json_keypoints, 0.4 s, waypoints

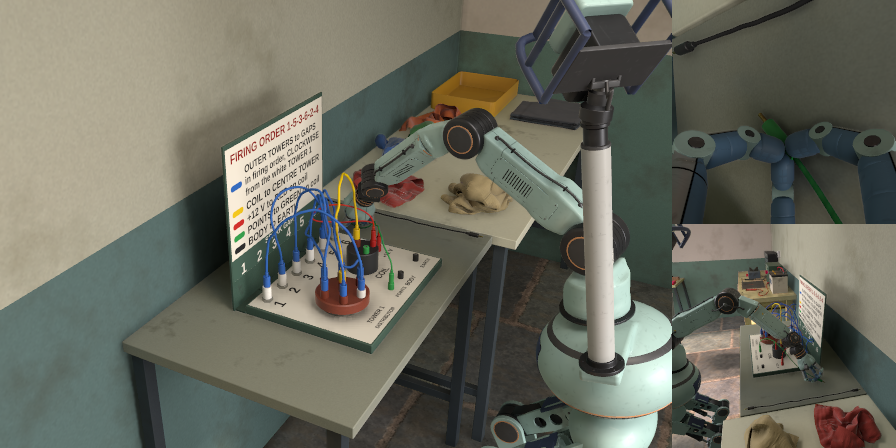R 683 -214 12, 49 -38 -79, -62 49 -62, 4, tips 0 -9 131, 10 4 133, -9 4 133. Base. Camera -216 1557 1048, 42 -78 -47, -88 -47 0
{"arm": {"points": [624.8, -169.1, 106.3, 690.5, -220.1, 19.1, 675.8, -208.4, 4.4], "thumb": [0.0, -8.6, 130.6], "index": [10.3, 4.1, 132.8], "middle": [-9.1, 4.0, 132.9]}, "base": [0.0, 0.0, 0.000]}

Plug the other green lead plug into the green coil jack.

{"arm": {"points": [624.3, -169.0, 123.3, 688.8, -219.2, 34.8, 676.5, -209.4, 22.5], "thumb": [0.0, -4.4, 128.2], "index": [0.3, 0.1, 124.8], "middle": [1.9, -0.9, 125.3]}}
